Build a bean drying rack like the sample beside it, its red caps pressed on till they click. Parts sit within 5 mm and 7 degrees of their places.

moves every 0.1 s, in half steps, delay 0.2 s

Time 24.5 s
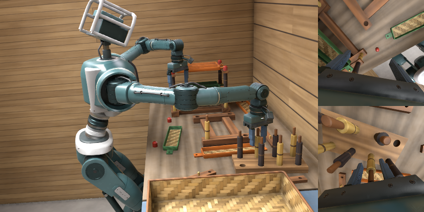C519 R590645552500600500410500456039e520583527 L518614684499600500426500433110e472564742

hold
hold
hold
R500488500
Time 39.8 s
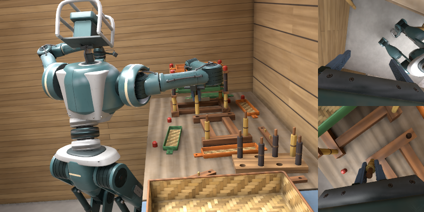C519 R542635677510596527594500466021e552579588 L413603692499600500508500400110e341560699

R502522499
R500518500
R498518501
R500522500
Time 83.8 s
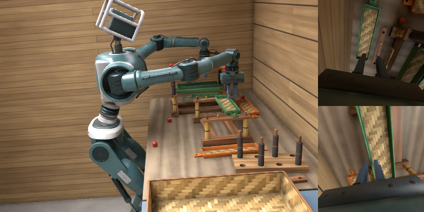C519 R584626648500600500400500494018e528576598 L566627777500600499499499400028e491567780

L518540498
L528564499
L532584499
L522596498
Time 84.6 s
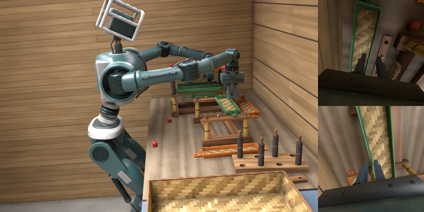C519 R584626648500600500400500494018e528576598 L572656776500600499499499400028e501579776

L500532500
L500514500
hold
L500500500
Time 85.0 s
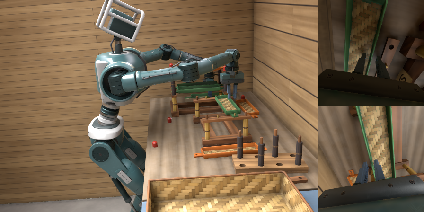C519 R584626648500600500400500494018e528576598 L572664776500600499499499400028e503582774

hold
L500500500500500500472
hold
hold
hold
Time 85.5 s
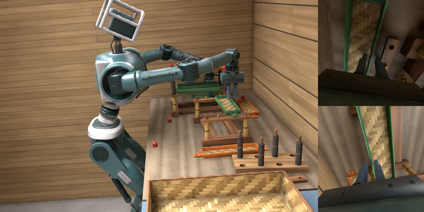C519 R584626648500600500400500494018e528576598 L572664776500600499499499400015e503582774

hold
hold
R500496500 L500496500
R497476499 L500478500
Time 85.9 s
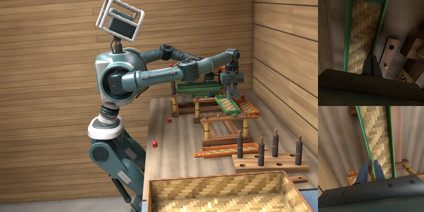C519 R584626648500600500400500494018e528576598 L572664776500600499499499400003e503582774

R497452499 L496454498
R494424499 L488422489
R491404496 L479396478
R491394496 L468386473e460450523
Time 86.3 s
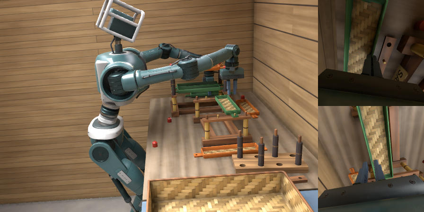C519 R583616647500600500400500494018e527571599 L571654775500600499499499400003e500577777

R491394496 L462386470e458450520
R492398498 L461386468e459458517
R492404498 L462386470e465466513
R494428499 L463396471e472470508
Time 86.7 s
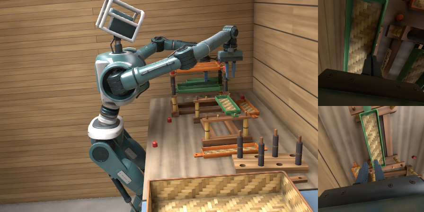C519 R581593647500600500400500494018e524559603 L564629769501600499499499400003e490567781

R496454498 L466406472e479474504
R499478498 L465404470e481472500
L461396465e483468496
R500500500 L461394454e490464492
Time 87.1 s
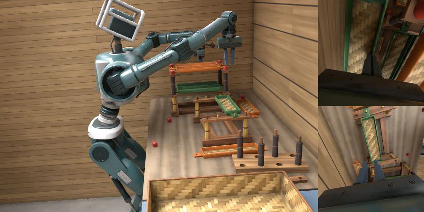C519 R580581646500600500400500494018e522554608 L557609763501600499499499400003e485562783

L463398441e498460485
L465404430499508503500e503458479
L467412422498518501500e509456473
L470436408500536500500e515460471
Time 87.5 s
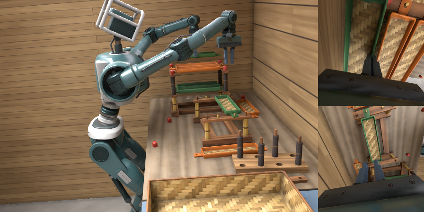C519 R580581646500600500400500494018e522553608 L547584750500600499496499400003e483552780

L473462394500552500500e523468469
L478482391498560501500e528472466
L482496393498564501500e531476464
L482500393500566500500e534478460
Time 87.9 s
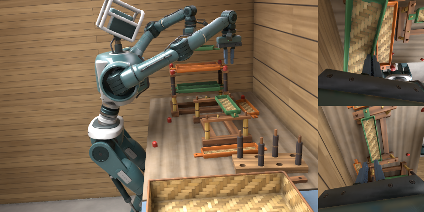C519 R580581646500600499400500494018e522553608 L541574728500600500462500408003e487545773

L480502394500568500500e538480455
L482500393498568501500e539482449
L483500395498566501500e540482444
L482502393498566501500e541484438
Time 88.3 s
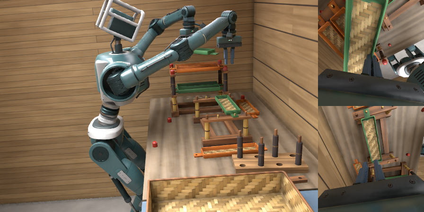C519 R580581646500600500400500494018e522553608 L537574705499600500421500439003e495540763

L484506392500564500500e543488433
L493526391499554498500e547496428
L504550394500542500500e547506425
L516570405498526501500e547516428
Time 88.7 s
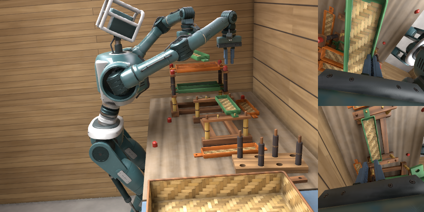C519 R580581646500600499400500494018e522553608 L534576681500600500402500482003e505537748

L526586417497512499500
L530594424499502498500
L532596428
L533596429e534538431
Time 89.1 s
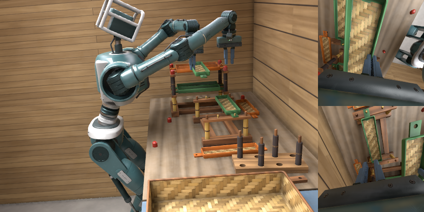C519 R580581646500600499400500494018e522553608 L538594661499600500400499496003e515543732

L533594429e528540428
L532590435e524544430
L529580441
L523558457
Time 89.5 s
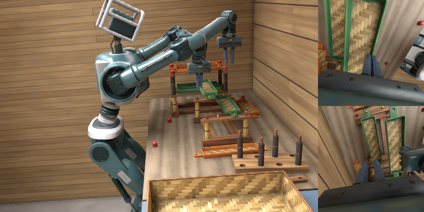C519 R580581646500600500400500494018e522553608 L544612647498600500400498495003e521550720

L514536474
L509516492
hold
L501500502
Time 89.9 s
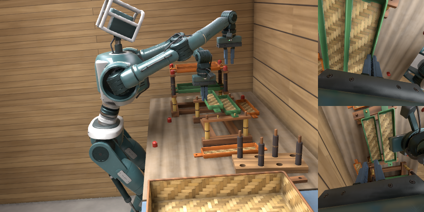C519 R580581646500600500400500494018e522553608 L548624638499600500400499495003e524558708

hold
L500502500
L500512500
L500522500
L502520499
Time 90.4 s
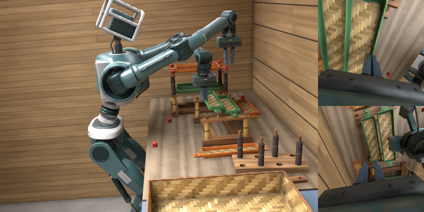C519 R580581646500600500400500494018e522553608 L548625638499600500400499494003e524559708

L502516499
L500520500
L498524501
L501516502
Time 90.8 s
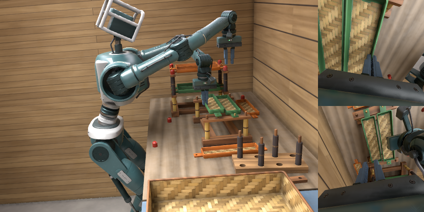C519 R580581646500600500400500494018e522553608 L548629638499600500400499494003e525561708

hold
L500502500
hold
L500502500500500500515
hold
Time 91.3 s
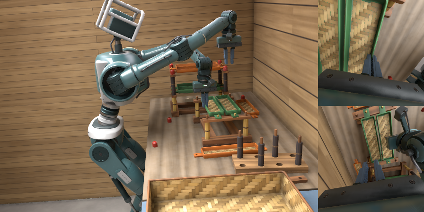C519 R580581646500600500400500494018e522553608 L548631638499600499400499494003e525562708

hold
hold
R501500497500502500528 L500498500
R499508479 L500488500e497490499
